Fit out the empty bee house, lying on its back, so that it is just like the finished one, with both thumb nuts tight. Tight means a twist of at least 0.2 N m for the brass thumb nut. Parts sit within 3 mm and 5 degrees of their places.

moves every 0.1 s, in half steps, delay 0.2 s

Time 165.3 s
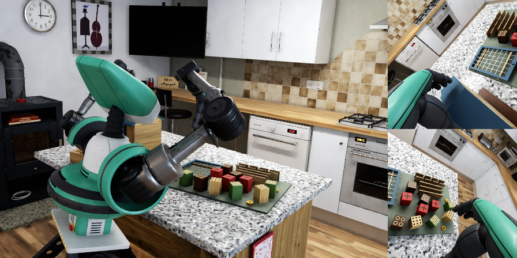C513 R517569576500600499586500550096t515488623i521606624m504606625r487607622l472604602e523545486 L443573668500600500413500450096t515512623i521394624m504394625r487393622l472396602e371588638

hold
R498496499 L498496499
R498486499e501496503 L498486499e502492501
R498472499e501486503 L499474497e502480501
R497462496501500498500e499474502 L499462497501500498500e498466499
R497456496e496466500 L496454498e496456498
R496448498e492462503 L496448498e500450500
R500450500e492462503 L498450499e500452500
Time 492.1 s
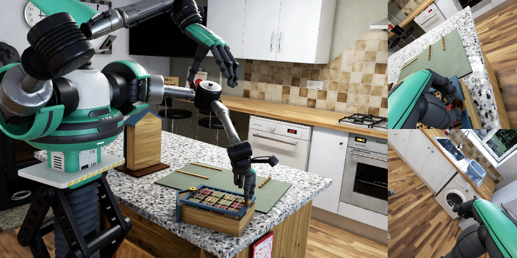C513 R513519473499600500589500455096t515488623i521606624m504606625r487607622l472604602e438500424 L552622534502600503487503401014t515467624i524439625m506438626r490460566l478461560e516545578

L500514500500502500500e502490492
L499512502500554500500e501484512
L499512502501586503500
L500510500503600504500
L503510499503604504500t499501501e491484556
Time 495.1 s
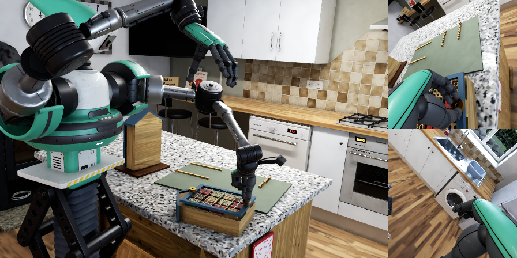C513 R513518473500600500589500455096t515488623i521606624m504606625r487607622l472604602e438500424 L552623534502600503478504403013t515468625i524439625m506441624r490460566l478461560e516541580

L500510500501604503500
L500510500503604504500m501495503
L500510500503604504500m501494504
L497510501503604504500m501493504
L497510501501600503500m501492504e454510580
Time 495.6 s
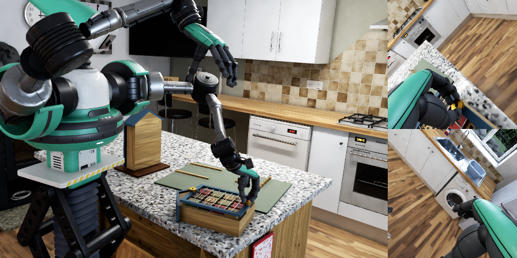C513 R513518473500600500589500455096t515488623i521606624m504606625r487607622l472604602e438500424 L552623534502600503409503458013t515468625i524439625m506442623r490460566l478461560e511536599

L497502501502578501500t500499499m501491504e459514567
L497496501500552500500
L500494500500528500500m501491504
L501496498m501492503
Lt500500501m500499500
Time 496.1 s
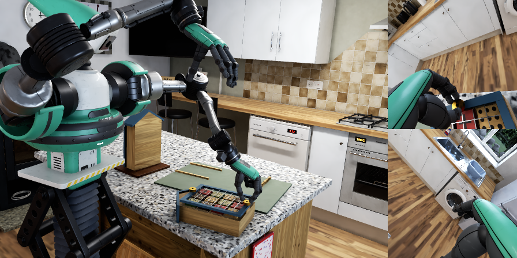C513 R513519473499600500589500455096t515488623i521606624m504606625r487607622l472604602e438501424 L552623535502600503403501523014t515467624i524439625m507438626r490460566l478461560e502538613

Lm499505498
L498498499498498499500
L497498501498486499500m499504498
L497500501498468499500
L498500499499438497500
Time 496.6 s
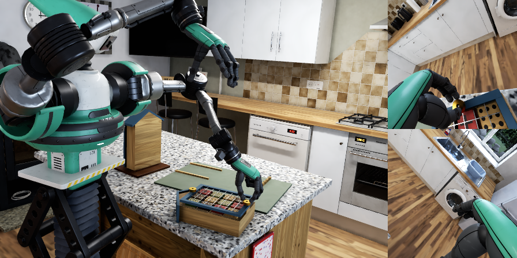C513 R513519473499600500589500455096t515488623i521606624m504606625r487607622l472604602e438501424 L552622534502600502403502524014t515467625i524439625m506437626r490460566l478461560e502538613

L499500497499410497500
L502498496499396497500
L501498498498394499500
L501498498498394499500
L500500500499394497500
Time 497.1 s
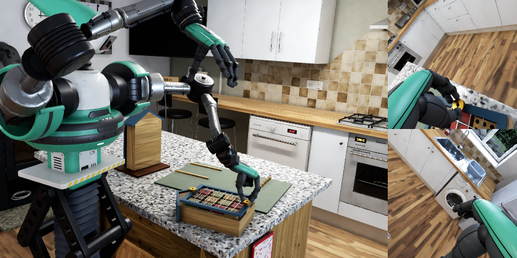C513 R513519473499600500589500455096t515488623i521606624m504606625r487607622l472604602e438501424 L552622534503600502410503456014t515467625i524439625m506439625r490460566l478461560e512540596

L500500500499394497500e518520426
L500498500496394498500
L500498500496394498500e510508438
L500502500498404499500e508494446
L501506498
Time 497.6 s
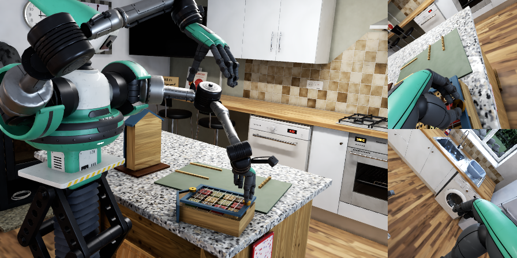C513 R513518473499600500589500455096t515488623i521606624m504606625r487607622l472604602e438500424 L552622534503600502486502401014t515467625i524439625m506439625r490460566l478461560e516545579

L500514500500502500500
L499512502502552501500
L499510502502586501500e498476530
L500510500503600504500t499501499m501498502
L500510500503604504500
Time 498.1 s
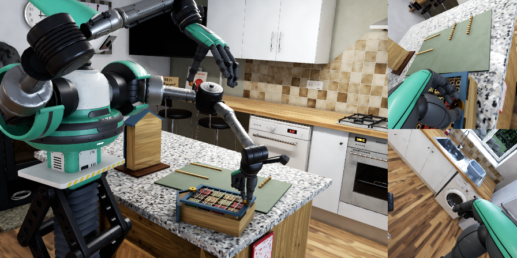C513 R513518473500600500589500455096t515488623i521606624m504606625r487607622l472604602e438500424 L552623534503600503496503400013t516467625i524439625m506440623r490460566l478461560e517542578

L500510500503604504500m501497503
L500510500503604504500
L500510500503604504500m501495504
L498510499503604504500m501493504
L496510498501604503500t498499500m501491505e457504593
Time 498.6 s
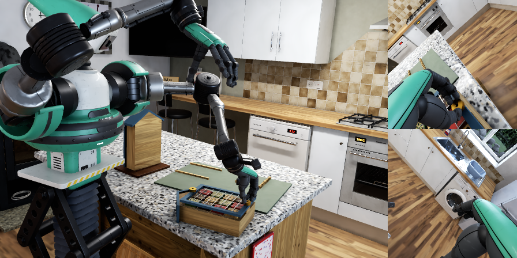C513 R513518473500600500589500455096t515488623i521606624m504606625r487607622l472604602e438501424 L552623534502600503418504443013t516469624i524439625m506443623r490460566l478461560e513536594

L498508499501600503500m501490505e451518587
L497500501502578501500t499498501m501488506e458514568
L499494502500544500500i500501500m501487506
L501498498498482499500t500499500m501490504
L502498496496424498500t501500500m501490504
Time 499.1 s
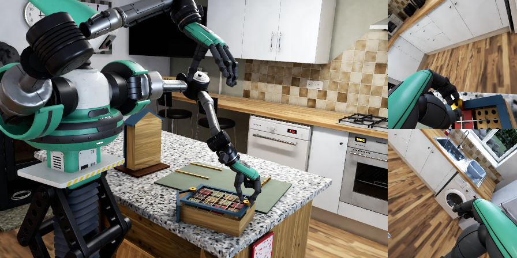C513 R513518474500600499589500455096t515488623i521606624m504606625r487607622l472604602e438500424 L551623535503600503402502517014t514468624i524438625m507440625r490460566l478461560e503537611

L500500496497394496500m500497501
L499496497497388496500m499506497
L498496499499388497500m499507496
L498496499499388497500
L498498499499388497500m500502499
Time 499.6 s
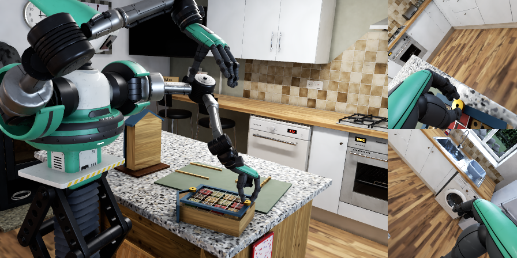C513 R513519473499600500589500455096t515488623i521606624m504606625r487607622l472604602e438500424 L552622534502600502416503445016t515467625i524439625m507435627r490460566l478461560e513540593

L501498498497386496500e515522429
L501498498496386498500e510512438
L500500500498398499500e508494442
L500508500
L500512500500502500500
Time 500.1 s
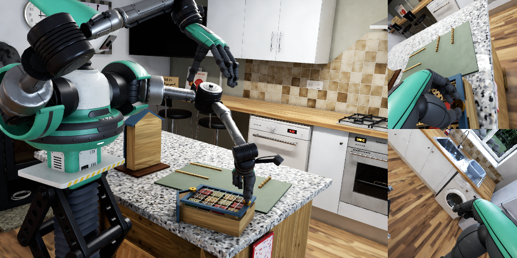C513 R513519473499600500589500455096t515488623i521606624m504606625r487607622l472604602e438500424 L552622534502600502504502400014t515468625i524439625m506438625r490460566l478461560e517544576

L496514503502552501500
L497510501502584501500e499476529
L500510500501600503500
L500510500503604504500m500496503e491482560
L499510502503604504500t498500499m500494504
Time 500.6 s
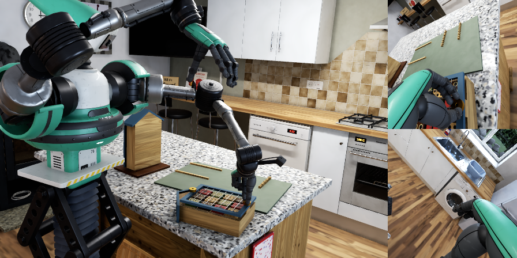C513 R513519473500600500589500455096t515488623i521606624m504606625r487607622l472604602e438500424 L552623534503600503478503403012t516468625i524439625m506442623r490460566l478461560e516540580

L498510504503604504500m501493504
L498508504503604504500m501490505
L498508504504604502500t498499500m501488506
L499510502504604502500m501487506e459506584
L499508502503600504500m501486506e453512586
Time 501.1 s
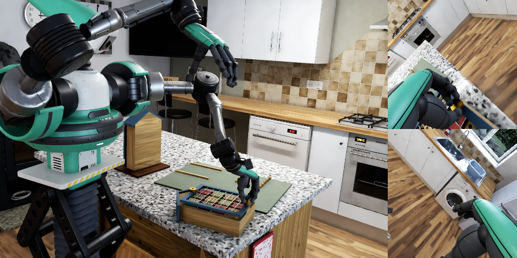C513 R513518473500600500589500455096t515488623i521606624m504606625r487607622l472604602e438501424 L552624534502600503409503459012t515469624i524438626m506445622r490460566l478461560e511536598

L498500504501578503500m501484507e457508570
L499496502500544500500t499499500m501485506
Re500498500 L500494500498480499500i499501500m501485506e501514498
L501498498496422498500t501500500
L500500496497394496500m500505498
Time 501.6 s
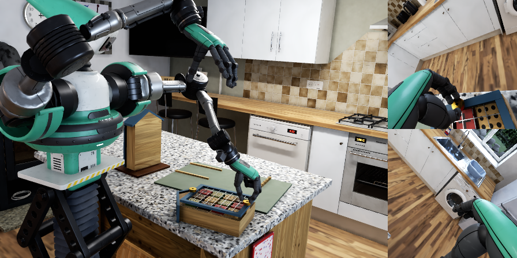C513 R513518473500600500589500455096t515488623i521606624m504606625r487607622l472604602e438501424 L552622535502600503402502518017t514468624i524439625m507433628r490460566l478461560e504538611

L500498496498388495500m499510496
L499498497497388496500i501500500e539512406
L498496499499388497500m500504498
L500496500499388497500
L500500500498386499500
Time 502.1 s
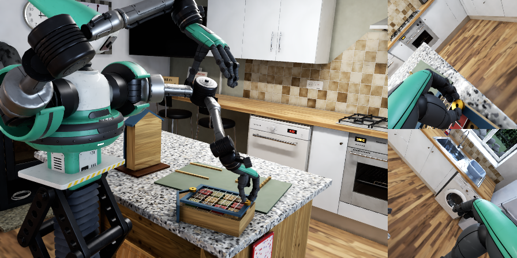C513 R513518473499600500589500455096t515488623i521606624m504606625r487607622l472604602e438500424 L552622534503600502429503429014t515467624i524439626m506437626r490460566l478461560e514542589

L500498500496386498500e510514438
L498500499496398498500e508496446
L500510500499446497500
L499522502500502500500
L497520501502552501500
